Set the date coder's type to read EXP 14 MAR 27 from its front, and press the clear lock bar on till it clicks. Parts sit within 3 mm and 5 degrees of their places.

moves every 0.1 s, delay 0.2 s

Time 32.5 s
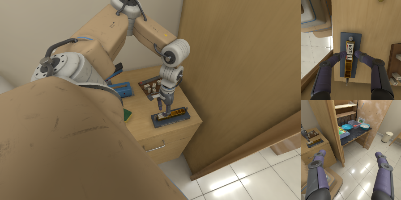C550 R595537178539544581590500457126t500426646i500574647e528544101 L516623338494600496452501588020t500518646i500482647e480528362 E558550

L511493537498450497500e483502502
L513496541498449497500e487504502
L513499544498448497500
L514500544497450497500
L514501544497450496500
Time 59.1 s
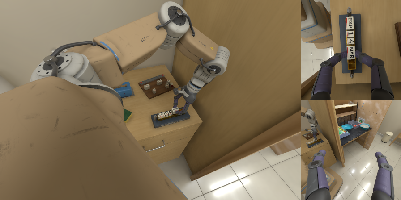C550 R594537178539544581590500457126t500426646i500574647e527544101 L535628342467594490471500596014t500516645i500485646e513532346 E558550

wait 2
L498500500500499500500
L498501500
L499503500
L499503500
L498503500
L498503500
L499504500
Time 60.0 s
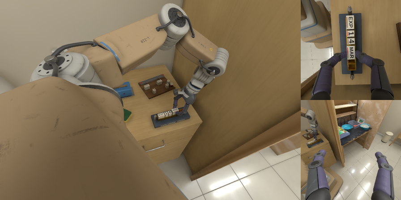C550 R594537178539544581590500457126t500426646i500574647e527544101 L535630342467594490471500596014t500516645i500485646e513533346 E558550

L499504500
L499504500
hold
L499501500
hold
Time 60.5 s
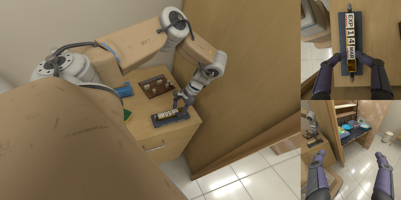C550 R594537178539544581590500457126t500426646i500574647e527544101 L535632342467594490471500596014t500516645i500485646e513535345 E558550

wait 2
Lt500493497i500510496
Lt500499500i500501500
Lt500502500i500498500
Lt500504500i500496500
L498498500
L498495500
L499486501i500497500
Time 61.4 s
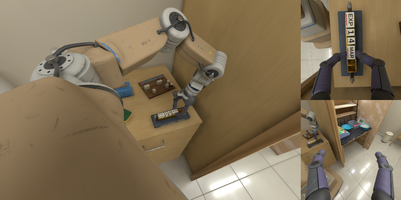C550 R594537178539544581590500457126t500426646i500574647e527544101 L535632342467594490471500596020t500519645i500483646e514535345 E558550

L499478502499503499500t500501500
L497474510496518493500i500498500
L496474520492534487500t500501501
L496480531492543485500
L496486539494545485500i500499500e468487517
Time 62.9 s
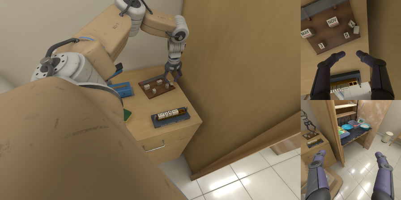C550 R595537178539544581590500457126t500426646i500574647e528544100 L533620393508599514599491508028t500522646i500478646e482529361 E558550

L498512525512527503500e497511502
L500514513508515502500
L500512504504506501500
L499509500
L500505499
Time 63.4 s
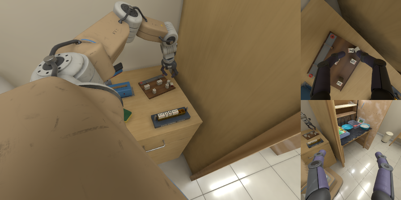C550 R595537178539544581590500457126t500426646i500574647e528544100 L532626410517594529588499452028t500522646i500478646e480535362 E558550

L500503499
hold
hold
hold
hold
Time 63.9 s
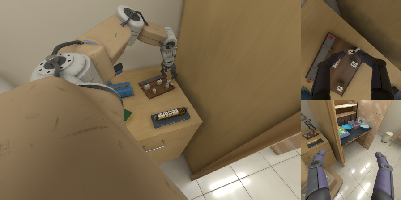C550 R595537178539544581590500457126t500426646i500574647e528544100 L532629410517594530587500451028t500522646i500478646e480537362 E558550

hold
hold
hold
L500498498
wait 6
L499506500500499499500
L499513500500498499500
L498513500
L499509500
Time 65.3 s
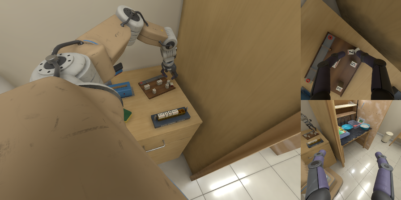C550 R595537178539544581590500457126t500426646i500574647e528544100 L532631410517594530587499451028t500522646i500478646e481539362 E558550

L499507499
L499507499
L499507499
L499506499t500494500i500504501
L500503500
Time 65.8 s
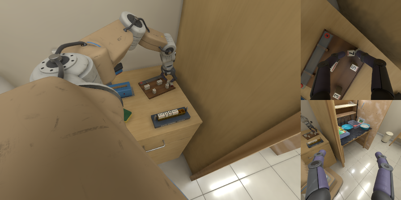C550 R595537178539544581590500457126t500426646i500574647e528544100 L532637410517594530588499452028t500522646i500478646e482542362 E558550

L500501500t500494500i500505500
Lt500495500i500506500
Lt500495500i500501499
Lt500499500i500503499
Lt500495498i500512496
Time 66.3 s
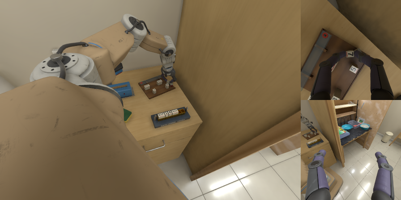C550 R595537178539544581590500457126t500426646i500574647e528545101 L532638411517594530588499452018t500515646i500481647e483543362 E558550

Lt500490495i500521491
L498501499t500486494i500526489
Lt500486494i500524490
hold
L498499499
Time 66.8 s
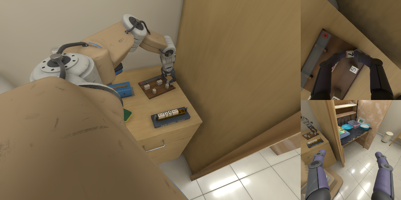C550 R595537178539544581590500457126t500426646i500574647e528544101 L532638411517594530588499452015t500513645i500482646e482543362 E558550

L498490499
L499478499499498500500
L501467494495489499500t500491496i500517494
L503463486490478499500t500494498i500511496
L506468474486466499500i500512496
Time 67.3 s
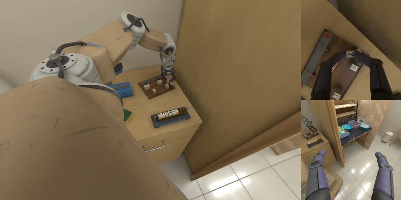C550 R595537178539544581590500457126t500426646i500574647e528544100 L532634410517594530588499453014t500514646i500483647e481540362 E558550

L508477463484459500500t500491497i500515495
L510484454485454502500t500489496i500517494
L511489449487452505500t500488495i500519493e533493489
L511492447491451507500t500487494i500521491e535487485
L510493447494452508500t500485493i500523490e535488481
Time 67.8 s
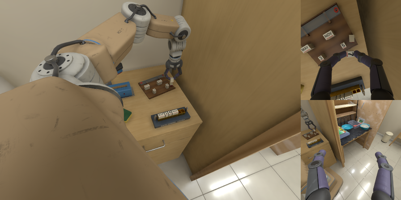C550 R595537178539544581590500457126t500426646i500574647e528544100 L535621395505599514599493513015t500514646i500483647e488534360 E558550

L510494447496452510500e536489479
L510494448498452511500e538490475
L510495449502452512500e537494473
L509497450504451513500e536497471
L508502455507452513500e535504469
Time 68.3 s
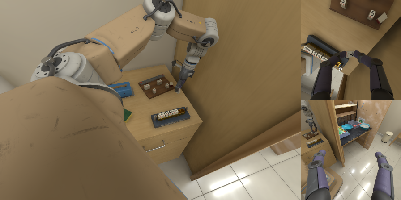C550 R594537178539544581590500457126t500426646i500574647e528544101 L541617368484599499553509584014t500514646i500483647e505528351 E558550

L507505464508457512500e531508470
L504510475506469509500e523513474
L501512487504483505500
L499512494t500488495i500520492
L498509499500498500500t500493497i500513495
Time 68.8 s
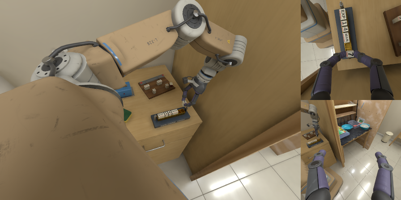C550 R594537178539544581590500457126t500426646i500574647e527544101 L545619347467594492478501597014t500514646i500483647e521529337 E558550

L498505500t500494498i500511496
L498503500
hold
Lt500493497
hold
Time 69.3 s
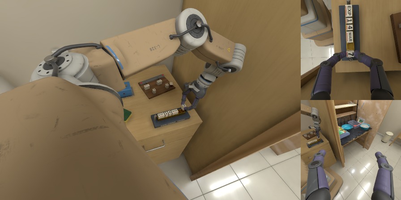C550 R594536178539544581590500457126t500426646i500574647e527544101 L545624345466594491471499596015t500515646i500483647e523533335 E558550

L499499500500500500500
hold
L498499500
hold
hold
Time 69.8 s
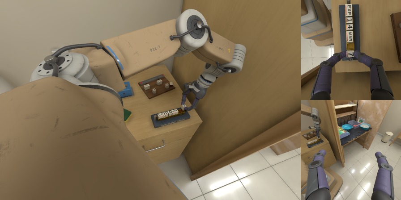C550 R594536178539544581590500457126t500426646i500574647e527544101 L545624346466594491471499596015t500515646i500483647e523533335 E558550

hold
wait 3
L497499501
hold
hold
hold
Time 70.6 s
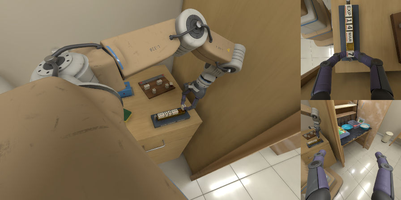C550 R594536178539544581590500457126t500426646i500574647e527544101 L545624346466594491471499596015t500515646i500483647e523533335 E558550

L499502500
L499506500
L499507500
L498506500
L498504500
L498502500
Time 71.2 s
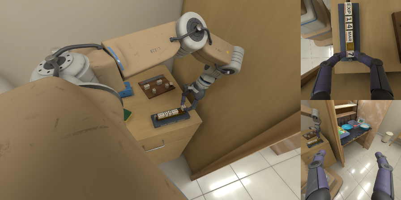C550 R594536178539544581590500457126t500426646i500574647e527544101 L545626346466594491471499596015t500515646i500483647e523535335 E558550

hold
hold
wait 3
L499499500500499500500
L500499500
L500500499
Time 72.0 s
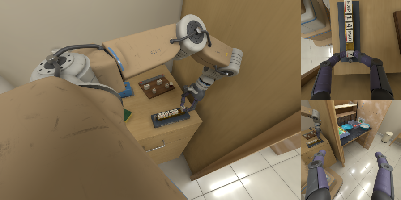C550 R594536178539544581590500457126t500426646i500574647e527544101 L545627346466594491471499596015t500515646i500483647e523536335 E558550

L499502499
L498504500
L498504500
L499504500
L499504500
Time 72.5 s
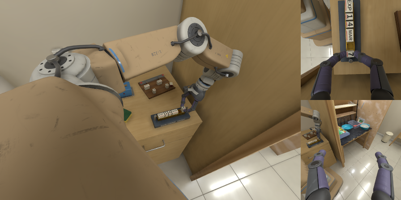C550 R594536178539544581590500457126t500426646i500574647e527544101 L545629346466593491470499595015t500515646i500483647e524537334 E558550

L498504500
L498503500
L498502500
L499501500
Lt500491497i500513495
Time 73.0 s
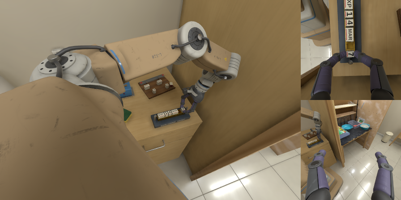C550 R594536178539544581590500457126t500426646i500574647e527544101 L545631346466593490470499595015t500515646i500483647e524539334 E558550

Lt500490496i500515494
Lt500488495i500517493
Lt500494498i500509497
L499501500t500501500i500500501
Lt500503500i500498500
Lt500504500i500496500
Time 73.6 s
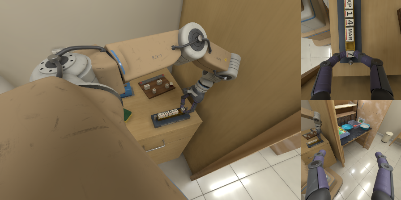C550 R595537178539544581590500457126t500426646i500574647e528544101 L545631346466593490470499595016t500515646i500483647e525540333 E558550

L498498501t500506500i500495499
L498496501
L498490500500499500500t500508500i500493500
L498481500500497499500i500495500
L497475506501487497500
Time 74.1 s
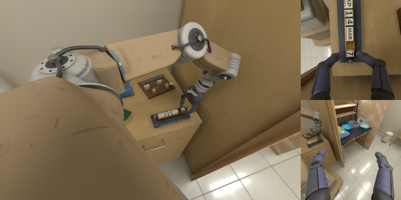C550 R594536178539544581590500457126t500426646i500574647e527544101 L545631346466594490470499595028t500522646i500478646e524540333 E558550

L495474515502470494500e473479531
L492480523502457493500e463485538
L491487530501452493500e459493536
L491493535500451493500e458502532
L492497537499452493500
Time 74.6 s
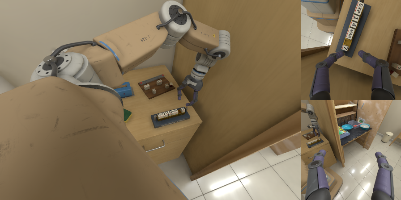C550 R594537178539544581590500457126t500426646i500574647e527545101 L544621353481596481430500571038t500527646i500473646e513531345 E558550

L491500540498451494500
L490503541497450494500
L491504541495451494500
L491504541494452494500
L492504539493453493500
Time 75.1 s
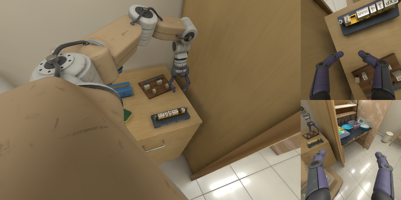C550 R594537177539544581590500457126t500426646i500574647e528545100 L541621373514596475401511489038t500527646i500473646e492535359 E558550

L492504538492454493500
L492505537491454492500
L492506536490454491500
L492508533489455489500
L493510530488456488500
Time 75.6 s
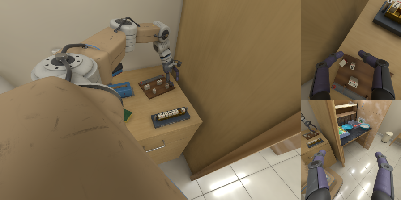C550 R595537178539544581590500457126t500426646i500574647e528545100 L538624394543589485446513417038t500527646i500473646e476544363 E558550

L495512523490464489500
L498514513494478493500
L500514505497488496500
L501510500
L500506499
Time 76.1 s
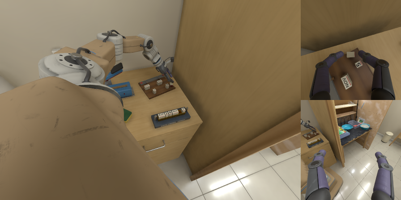C550 R595537178539544581590500457126t500426646i500574647e528544100 L536630407561579503506500400038t500527646i500473646e463554362 E558550

L500504499
hold
hold
hold
hold
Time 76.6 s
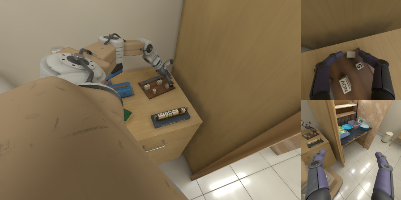C550 R595537178539544581590500457126t500426646i500574647e528544100 L536634407561579505508500400038t500527646i500473646e463557361 E558550

hold
hold
hold
hold
L500498498
L501498498
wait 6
L500503499500501504500
L500508500499503508500
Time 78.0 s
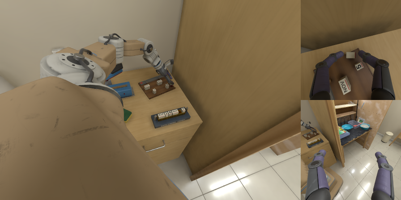C550 R595537178539544581590500457126t500426646i500574647e528544100 L536633407561579505507500400038t500527646i500473646e463557361 E558550

L501509500499503509500
L501508500500503508500
L500508499
L500507499501500502500
L499507499
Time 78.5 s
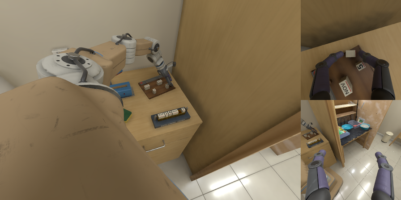C550 R595537178539544581590500457126t500426646i500574647e528544100 L536638407551586501503500400038t500527646i500473646e474556361 E558550

L499506500t500496500i500505500
hold
L500501499t500496500
Lt500496500i500505500
Lt500496500
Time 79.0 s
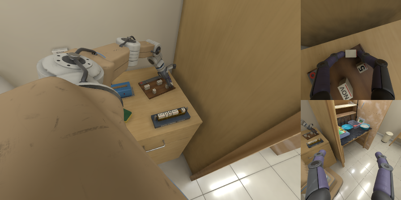C550 R595537178539544581590500457126t500426646i500574647e528545100 L536642407550586502503500400030t500523646i500477646e478558360 E558550

Lt500501500i500501500
Lt500495498i500508497
Lt500489496i500517494
Lt500484494i500522491
L499497499t500491497i500512496
L499487499t500494499i500508498
L499477499501502501500
L499473497506513503500
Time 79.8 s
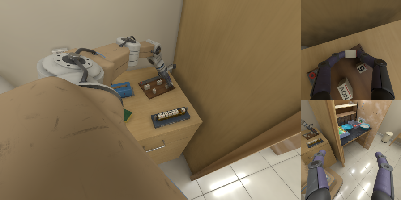C550 R595537178539544581590500457126t500426646i500574647e528545100 L536641407550586502503500400025t500521645i500480646e478558360 E558550

L500476494511526506500t500494498e506478505
L500482492515537509500
L500488489518544511500t500493498i500510497
L500493487518546511500t500492497i500512496
L500494486517547511500t500490497i500515495
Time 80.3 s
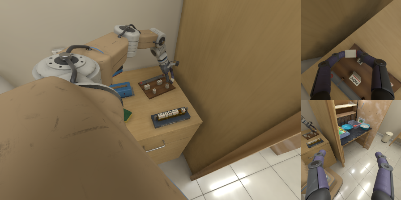C550 R595537178539544581590500457126t500426646i500574647e528544100 L536631405541591498462516409026t500522646i500479646e478549362 E558550

L499495485516548511500t500489496i500517494
L499496484515549510500t500487495i500519492
L499497483513549510500t500486495i500521492
L498498484512548510500e512484498
L499498483512550511500e512485495
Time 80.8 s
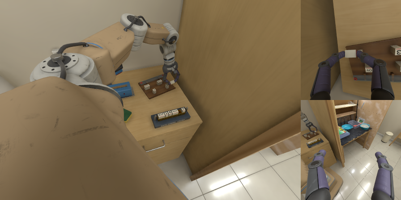C550 R595537178539544581590500457126t500426646i500574647e528545100 L536629397522598499405521478025t500521645i500480646e484542361 E558550

L498499482511550511500e510490496
L499500482510549511500e510494497
L499500483509549511500e509496497
L498500482508549512500
L498500483508549512500e508496497
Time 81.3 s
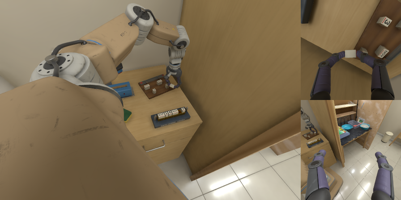C550 R594537178539544581590500457126t500426646i500574647e528545100 L535629389505600508423498564025t500521646i500480646e488535360 E558550

L498501483507549513500e508499498
L498503483507549513500e508501497
L498503484507549514500e507502498
L498502485507550515500e508501497
L498504486506550516500e510502496
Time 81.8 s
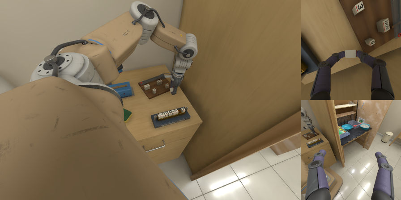C550 R595537178539544581590500457126t500426646i500574647e528545101 L534631381495597523505477597025t500521646i500480646e492534359 E558550

L498504487507548516500e508502496
L498505488507547516500e509503496
L498507489508548517500
L497508491508546517500e508506497
L498509492508543516500e506510496
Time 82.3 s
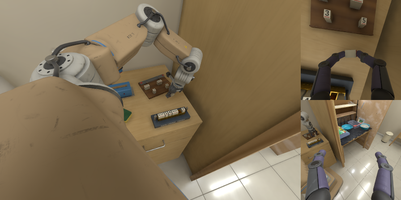C550 R595537178539544581590500457126t500426646i500574647e528545101 L533633374496592540584482551025t500521646i500480646e496535357 E558550

L498511494506531512500e503513499
L498513497503517507500e501515499
L499512499501507503500t500488496i500517494e500512500
L499509500t500493498i500510497e501508499
L499505500t500495498i500508497e499507500
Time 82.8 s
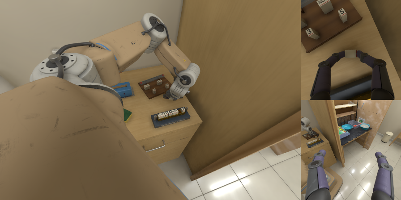C550 R595537178539544581590500457126t500426646i500574647e528545101 L533640372502587550600501495025t500521646i500480646e499542355 E558550

L499502500e500503500
hold
Lt500494498
hold
hold
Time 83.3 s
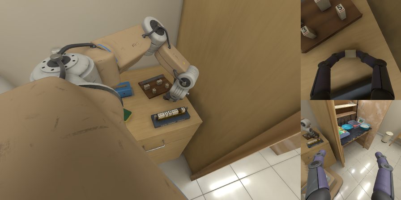C550 R595536178539544581590500457126t500426646i500574647e528544101 L533642372502587550600500496026t500522645i500480646e499543355 E558550

hold
hold
L498500501
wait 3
L499500499
L499502499
L499503500
L499503500
